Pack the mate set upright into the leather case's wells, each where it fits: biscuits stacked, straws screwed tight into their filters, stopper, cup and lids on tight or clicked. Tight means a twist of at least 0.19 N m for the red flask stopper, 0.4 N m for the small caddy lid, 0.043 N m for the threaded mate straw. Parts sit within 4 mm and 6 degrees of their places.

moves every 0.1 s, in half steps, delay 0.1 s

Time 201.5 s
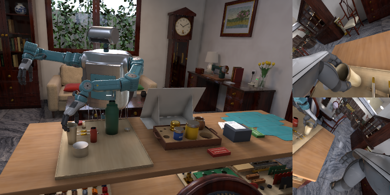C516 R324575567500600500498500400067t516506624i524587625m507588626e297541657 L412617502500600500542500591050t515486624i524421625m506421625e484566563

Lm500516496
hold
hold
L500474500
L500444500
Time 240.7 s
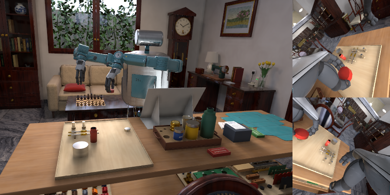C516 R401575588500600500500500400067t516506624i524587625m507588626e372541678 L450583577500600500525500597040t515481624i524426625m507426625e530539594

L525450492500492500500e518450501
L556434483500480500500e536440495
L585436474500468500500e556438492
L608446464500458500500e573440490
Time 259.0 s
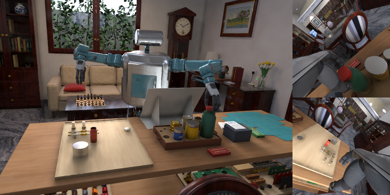C516 R401575588500600500500500400067t516506624i524587625m507588626e372541678 L599589531500600500459499591055t515488624i524418626m507418625e628541618

L502500499500384500500
L502498499500386498500t500498500i500502500m500502500
L502502500502398499500t500495500i500505500m500505500
L500502502502416499500m500505500e429496447
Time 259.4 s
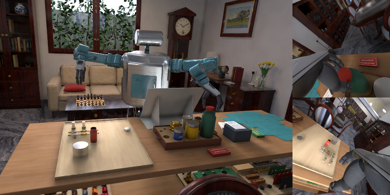C516 R401575588500600500500500400067t516506624i524587625m507588626e372541678 L600589530500600499406500534053t515487624i524419626m507420625e615537604

L500502502502446499500t500495500i500505500m500505500
Lt501501500i500505500m500505500
L500500500500496500500i500506500m500505500
L500500500i500506500m500505500
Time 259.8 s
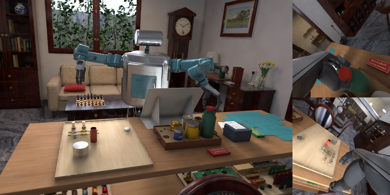C516 R401575588500600500500500400067t516506624i524587625m507588626e372541678 L600589530500600500400500502044t514485624i524426626m507426625e606537597

L500502500500522500500i500501500m500505500
L498504500500550500500t501496500i500502500m500501500
L498506500500578500500t501485498i500506498m500504498
L498508500500598502500t501476496i499512497m499508497
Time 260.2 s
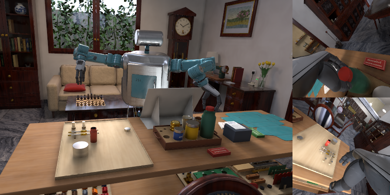C516 R401575588500600500500500400067t516506624i524587625m507588626e372541678 L600590530501600500403501525042t516486624i524428626m507429625e609537599

L498508501500606500500t501473494i498515496m499511496e576510565
L497506503502608500500e569514569
L495506503502610500500t502474494i498516496m500512496
L498506501501610502500
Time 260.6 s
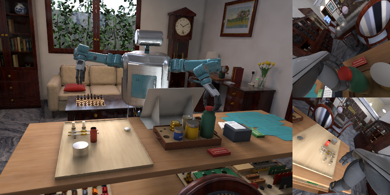C516 R401575588500600500500500400067t516506624i524587625m507588626e372541678 L599590530501600500446500584039t515483624i523428625m506430625e624539612

L500506502500604502500t501474494
L501506504500598500500
L501506504502594500500
L501508502502592500500e496504491
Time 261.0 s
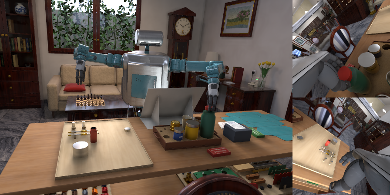C516 R401575588500600500500500400067t516506624i524587625m507588626e372541678 L599590531501600499516500599039t514483624i523428625m506430625e631543621

L502508500502592500500e484502475
L501506502502594500500e472508458
L501506502502596500500
L501508502502588500500
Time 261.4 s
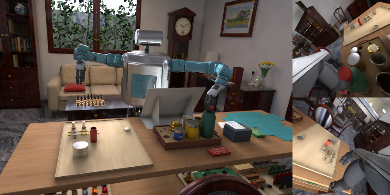C516 R401575588500600500500500400067t516506624i524587625m507588626e372541678 L599590531501600499573500568039t514483624i523429625m506430624e628544617

L500506502502576500500
L499506504502548500500
L501506502502520500500
L501506502
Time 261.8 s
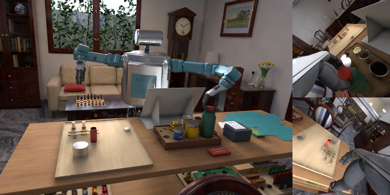C516 R400575588500600500500500400067t516506624i524587625m507588626e372541678 L599590531499600499595501530039t514483624i523429625m506430625e618546606

hold
hold
L502504500t501485497i499509498m500507498
L502502500t500499500i500501500m500501500
L501500502t500501500i500499500m500499500
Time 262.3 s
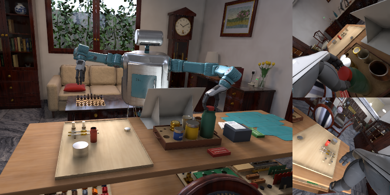C516 R401575588500600500500500400067t516506624i524587625m507588626e372541678 L599590531500600499596501529039t514484624i523429625m506430625e618546605

L501498502502496499500t500501500i500498500m500498500
L502498500500470500500t500501500i500498500m500498500
L500500500500440500500t500502500i500498500m500498500
L500500500500418500500t501505500i500493500m500491500
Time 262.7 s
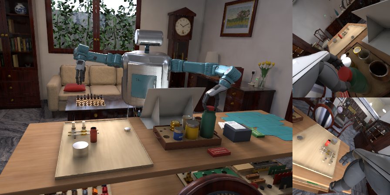C516 R401575588500600500500500400067t516506624i524587625m507588626e373541678 L599590531500600500593500537044t513486624i524426625m506427625e620545607

L498498500500408500500t501503500i500493500m500490500e550490564
L499498498500406502500t501500500m500491500
L499500498498406501500m500496500
L499500498498406501500m500501500
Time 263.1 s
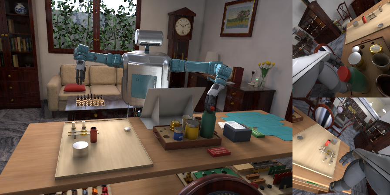C516 R401575588500600500500500400067t516506624i524587625m507588626e372541678 L599590531501600501554499584056t514489624i524419625m506417625e630544619

L499498498498406501500
L500498498500404502500
L500500498500396500500m500501500e476482465
L501500496500388500500
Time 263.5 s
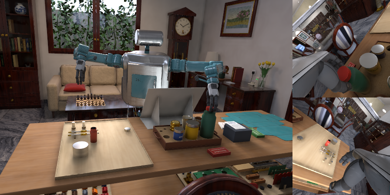C516 R401575588500600500500500400067t516506624i524587625m507588626e372541678 L599590531500600500481500598055t515488624i524419625m506418625e629542618

L501498496500384500500e443474432
L502502499500384498500
L502500499500384498500
L502502500502384499500t501499500i500501500m500501500e413494428
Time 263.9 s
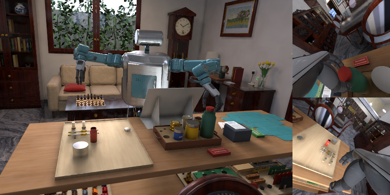C516 R401575588500600500500500400067t516506624i524587625m507588626e372541678 L600590530499600500421500562055t515488624i524419625m506418625e620539608

L500500500502394499500t501495500i500505500m500505500
L500500502502410499500t500495500
L500500502500442500500t500499500i500505500m500505500
L500502502500474500500t500501500i500505500m500505500
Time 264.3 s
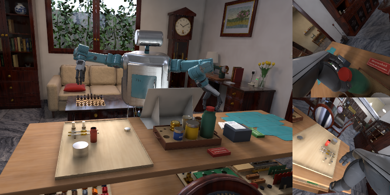C516 R401575588500600500500500400067t516506624i524587625m507588626e372542678 L600590530500600500400500492048t515485624i524423625m506422625e604539595

Li500505500m500505500
Li500505500m500504500
L500502500500522500500i500499500m500505500
L500504500500552500500t500497500i500501500m500501500e543488526
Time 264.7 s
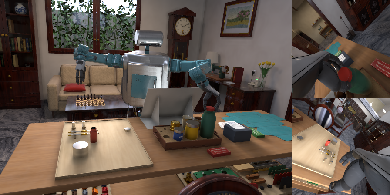C516 R401575588500600500500500400067t516506624i524587625m507588626e372542678 L600590530500600500402500480044t515486624i524427626m506427625e601539593

L498506500500582500500t501486499i499506499m500504499
L498506500500602500500t501476496i499512498m500508497
L498506500500612500500t501473494i499514497m500512496
L496506501502616500500t501475494
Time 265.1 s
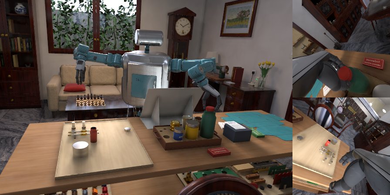C516 R401575588500600500500500400067t516506624i524587625m507588626e373541678 L600590530501600500405501532041t516483624i524427626m506428625e613538602

L496506501502618500500t501474494i498516496m500514496e570516572
L497506503501616502500
L499506504501610502500
L499508504500604502500
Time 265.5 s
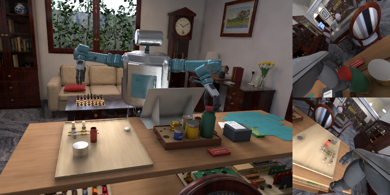C516 R401575588500600500500500400067t516506624i524587625m507588626e372541678 L599590530501600500460500592040t515483624i524428625m506428625e627541616

L501508502500598502500
L501508502502592500500
L501508502502590500500e493500486
L501508502502592500500
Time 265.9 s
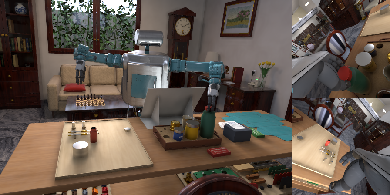C516 R401575588500600500500500400067t516506624i524587625m507588626e372541678 L599590531501600499529501596040t515483624i524428625m506428625e631544622

L504506501502594500500
L501508502504592501500
L501508502502586500500
L501508502502570500500
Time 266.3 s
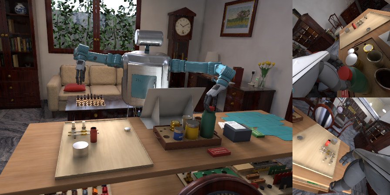C516 R401575588500600500500500400067t516506624i524587625m507588626e372541678 L599590531500600499581500558040t515483624i524428625m506429625e625545613

L501506502502538500500
hold
hold
L500506502502500499500
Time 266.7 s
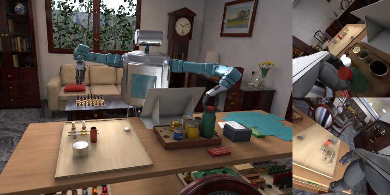C516 R401575588500600500500500400067t516506624i524587625m507588626e372541678 L599590531499600499595501530040t515483624i524428625m506429625e618546605

hold
Lt501477495i498513497m500511497
L502504500t500490499i499505499m500505499
L502502500t500501500i500499500m500499500
L502500500
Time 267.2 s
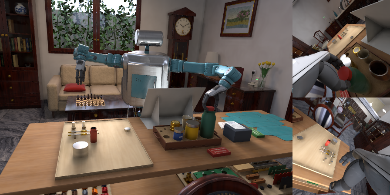C516 R401575588500600500500500400067t516506624i524587625m507588626e372541678 L599590531500600499596501530040t515484624i524428625m506428625e618545605

L501498502502498500500t500501500i500498500m500498500
L500498502502476500500t500502500i500498500m500498500
L500500500502446500500t500504500i500495500m500495500
L500500500500422500500i500493500m500492500
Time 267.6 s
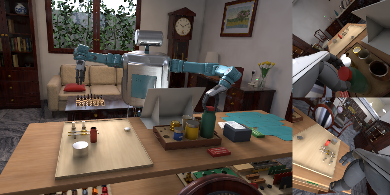C516 R401575588500600500500500400067t516506624i524587625m507588626e372541678 L599590531500600500594500535045t514486625i524425625m506425625e620545607

L500500500500410500500t501502500m501493500
L498498500500404502500t501500500
L499498498498404501500m501500500
L499498498498406501500t500499500m500501500
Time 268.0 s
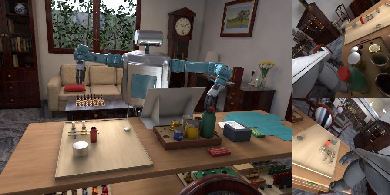C516 R401575588500600500500500400067t516506624i524587625m507588626e372541678 L599590531501600501557499582056t515489625i524419625m506417625e629545619

L499500498500406502500
L499500498500404502500e490484483
L501500496500398500500
L501498496500392500500
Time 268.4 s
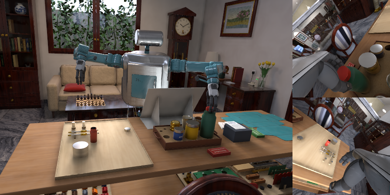C516 R401575588500600500500500400067t516506624i524587625m507588626e372541678 L599590531500600501493499600055t515488625i524419625m506418625e630544620

L503500497500386500500
L503500497500382498500
L502502499500382498500e422486424
L502502500500382498500
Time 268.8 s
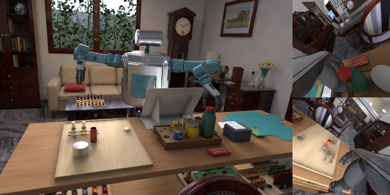C516 R401575588500600500500500400067t516506624i524587625m507588626e372541678 L600590530499600500424500564055t515488625i524419625m506418625e621541608

L501500502502392499500t500495500i499505500m500505500
L500502502502408499500e419500446
L498502501502436500500i500505500m500505500
L500500502500468500500t500501500i500505500m500505500
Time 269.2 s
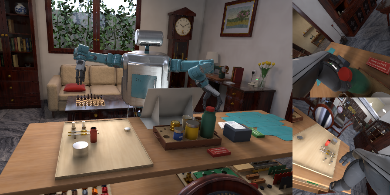C516 R401575588500600500500500400067t516506624i524587625m507588626e372541678 L600590530500600500400500494049t515485625i524422625m506422625e604540595

Li500505500m500505500
L502500500i500505500m500505500
L500502498500516500500i500506500m500505500
L499504498500544500500i500500499m500505500
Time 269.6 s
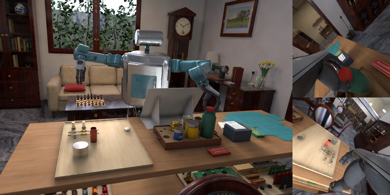C516 R401575588500600500500500400067t516506624i524587625m507588626e372541678 L600590531500600500402500480045t514487625i524427626m506427625e601540593

L498506500500576500500t501489499i500504499m500503499
L498506500500600500500t501478497i499508498m500506498
L498506500500612500500t502471494i498514497m500509496e583502565
L496506499500616500500t501474494
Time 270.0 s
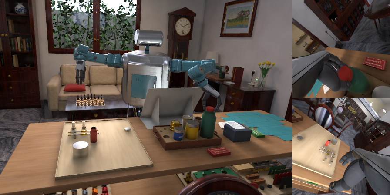C516 R401575588500600500500500400067t516506624i524587625m507588626e372541678 L600591530500600500404500528040t515484624i524428625m506430625e612540601

L496506501502616500500t502473493i498517496m500512496
L497506503501616502500
L497506503501612502500t502474494
L499506504500604502500
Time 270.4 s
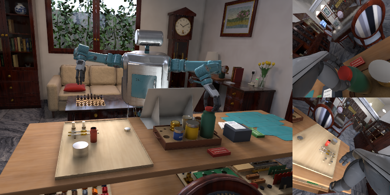C516 R401575588500600500500500400067t516506624i524587625m507588626e372541678 L599591530501600500455500590039t515483624i524428625m507430625e627542615

L500506502500598500500e520506528
L501506502502596500500
L502506500502594500500
L504506501502594500500
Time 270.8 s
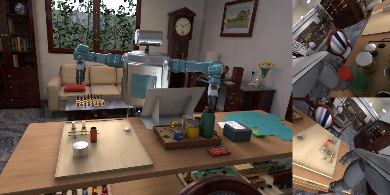C516 R401575588500600500500500400067t516506624i524587625m507588626e372541678 L599591531501600499526500597039t515483624i524428625m507431625e631544622

L501506502502594500500
L501506502502594500500
L500506502504588501500
L500506502504572501500
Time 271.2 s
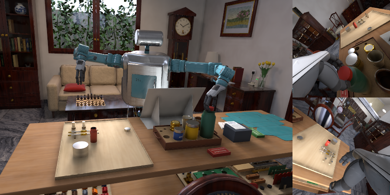C516 R401575588500600500500500400067t516506624i524587625m507588626e372541678 L599591531501600499580500560039t515483624i524428625m507431625e626546614

L500506502502540500500
hold
L501506502502502499500
hold
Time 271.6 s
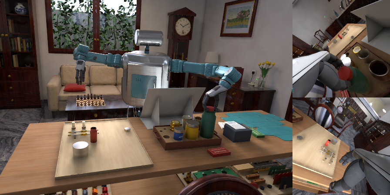C516 R401575588500600500500500400067t516506624i524587625m507588626e372541678 L599591531499600499595501531039t515483624i524428625m507431625e619547606

Lt501476495i499514497m499510497
L502504500t500489498i499507499m500505499
L501502502t500501500i499500500m501500500
L501500502i500499500m500499500
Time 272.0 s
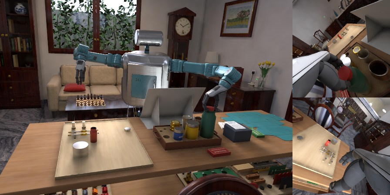C516 R401575588500600500500500400067t516506624i524587625m507588626e372541678 L599591531500600499595500530039t514483624i524428625m506430625e618546605

L502498500t501501500i500498500m500498500
L500498500502478500500t500501500i500498500m500498500
L498498500500448500500t500503500i500496500m500496500
L500498500500424500500t500505500i500493500m500490500
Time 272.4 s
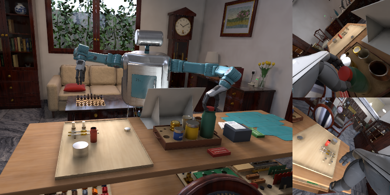C516 R401575588500600500500500400067t516506624i524587625m507588626e372541678 L599591531500600500594500535044t514486624i524426625m507428625e619546606

L500498500500410502500t501503500m500489500
L498500500500404502500t501500500m500492500
L498500500498404501500m500498500
L499500498498406501500m500502500
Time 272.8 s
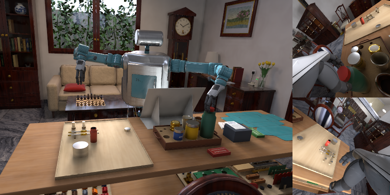C516 R401575588500600500500500400067t516506624i524587625m507588626e372541678 L600591531501600501557499582057t515489624i524419625m507416625e629546619

L499500498500404502500t500499500e503488505
L499498496500402500500
L501498496500396500500
L501500496500388500500
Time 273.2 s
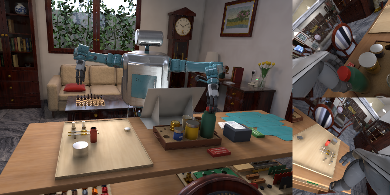C516 R401575588500600500500500400067t516506624i524587625m507588626e372541678 L599591531500600501493500600055t515488624i524419625m507418625e630544620

L503500497500384500500e445482432
L502500499500382498500
L502500500500382498500
L500502500500382498500e414496426
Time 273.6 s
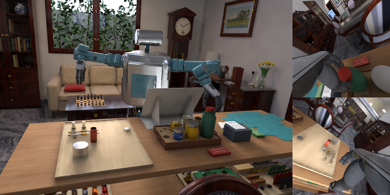C516 R401575588500600500500500400067t516506624i524587625m507588626e373541678 L600590530499600500423500563054t515488624i524419625m507418625e621541608

L500502500502392499500t500495500i500505500m500505500
L500502502502406499500e418498448
L499500504502434500500i500505500m500505500
L501500502500468500500t500502500i500505500m500505500
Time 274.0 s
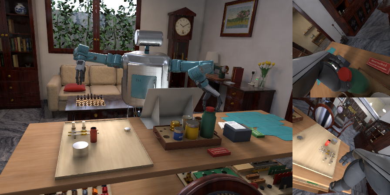C516 R401575588500600500500500400067t516506624i524587625m507588626e372541678 L600591530500600500400500492048t515485625i524423625m507422625e604541595

Li500505500m500505500
Li500505500m500505500
L498502500500518500500i500501500m500505500e514492508
L498508500500546500500t501498500i500501500m500501500
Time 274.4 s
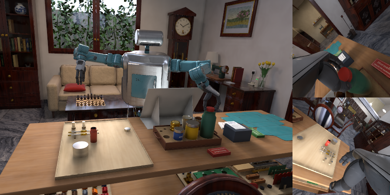C516 R401575588500600500500500400067t516506624i524587625m507588626e373541678 L600591530500600500402500478045t515487625i524428626m507427625e600541593

L498512500500576500500t501482498i499508499m500506498e562490539
L498512500500598500500t502467492i498516496m499513495e579494555
L498514501502610500500t503459486i498521493m499519492e586508568
L496518501502614500500t503461487e581520570
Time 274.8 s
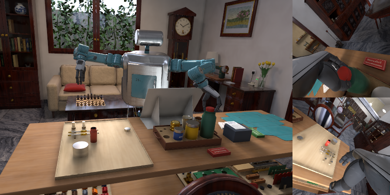C516 R401575588500600500500500400067t516506624i524587625m507588626e372541678 L600592530501600499403501526040t516484624i524429626m506429625e612539600

L498520501502616500500t503460487i497523493m499522492e576524575
L497524503502618500500e564524572
L499528504502612500500t503460486e550522562
L499528506504604501500t503459486m501520493
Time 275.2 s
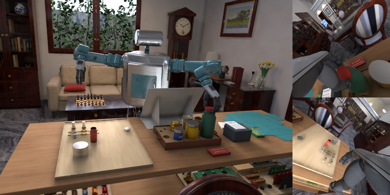C516 R401575588500600500500500400067t516506624i524587625m507588626e372542678 L599592530501600499454501589039t516483624i523429625m505429625e626542615

L500528506504598501500
L500528506504596501500
L501528504504592499500
L501528504502588499500
